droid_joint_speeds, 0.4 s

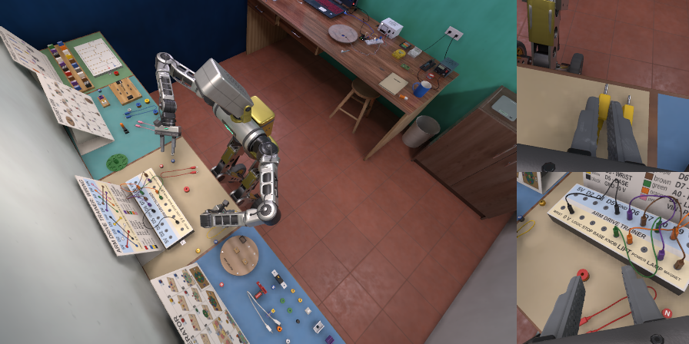R joints 127 64 -113 136 85 -43 -147, 403 -109 233, 51 53 -67, 72 -69 0, 40. L joints 97 55 -120 99 -63 98 -142, 302 294 39, -66 2 -75, 2 100 0, 11. Torso joints 307. Base. Camera 515 620 1245, -34 -32 -88, -78 62 8

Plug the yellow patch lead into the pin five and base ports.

[0.00, 0.00, 0.00, 0.00, -0.01, 0.00, 0.00, 0.64, 0.30, 0.26, 0.19, 0.15, 0.26, 0.22, 0.15, 1.00, 0.001, 0.000, 0.000, 0.000]
